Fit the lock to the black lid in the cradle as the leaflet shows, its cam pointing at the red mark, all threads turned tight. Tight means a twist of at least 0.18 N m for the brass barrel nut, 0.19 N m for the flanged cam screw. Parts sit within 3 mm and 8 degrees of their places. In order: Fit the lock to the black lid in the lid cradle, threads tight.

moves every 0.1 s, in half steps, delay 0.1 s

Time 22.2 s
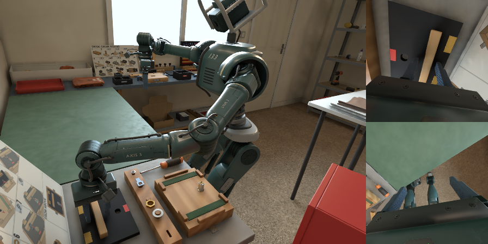C526 R455588528500600500479500598110e465551600 L447646371500600499415500447044e518581391

hold
L500500500500500500460
L500500500500500500460
L500500500500500500460
L500500500500500500467
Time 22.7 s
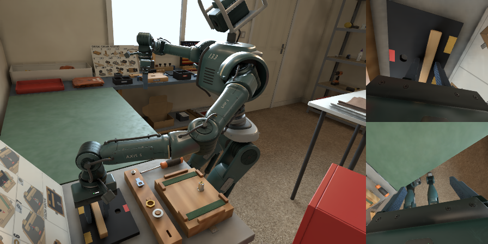C526 R455588528500600500479500598110e465551600 L446646371500600499415500447029e518581391

hold
hold
hold
hold
L500486500
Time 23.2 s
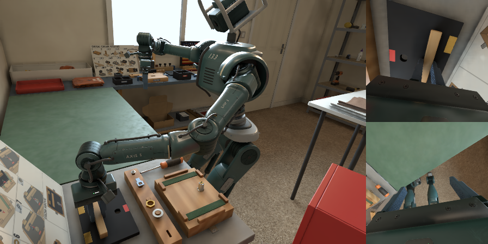C526 R455588528500600500479500598110e465551600 L446646371500600499415500447020e518581391

L500470500
L500452500
L500438500
L500432500e504470486
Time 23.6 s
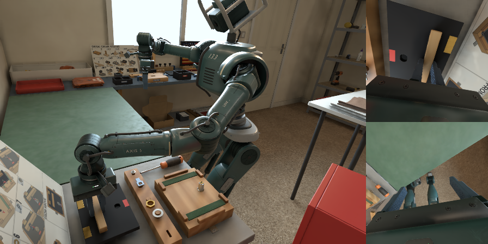C526 R455588528500600500479500598110e465551600 L446637371500600499415499447020e519578389

L500434500500502500500e502470488
L500448500e500478492
L500464500
L500482500
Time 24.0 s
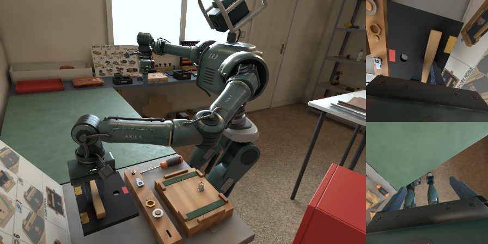C526 R455588528500600500479500598110e465551600 L446626371500600498415499448020e520573387

hold
hold
B499500500
B491500500
B477501500
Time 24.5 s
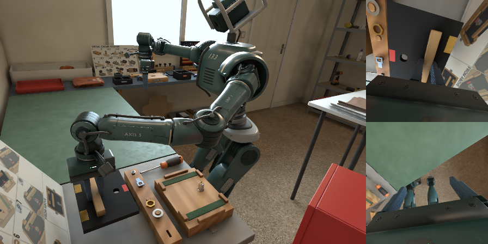C526 R456588528500600500479500598110e467551601 L447626371500600499415500448020e521573388

B463501500
B451501500
B444501499
B443501499
